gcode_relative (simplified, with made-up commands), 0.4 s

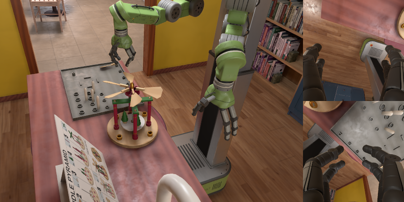R 484 -67 242, -6 -11 -99, 78 -62 2, 38, tips 18 -27 147, 18 27 147, -18 27 147, -18 -27 146. L 334 498 279, 0 0 -100, 27 -96 0, 126, tips 18 74 147, 18 -74 147, -18 -74 147, -18 74 147. Base. Camera 810 1034 879, -32 -72 -61, -93 38 4

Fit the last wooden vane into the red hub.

T1 G91 G1 X-11.5 Y-98.5 Z-36.3 A0.7 B-1.3 C-14.0 S36.2
T1 M100 (thumb) 0.0 1.3 -0.2
T1 M100 (middle) 0.0 -0.9 -0.1
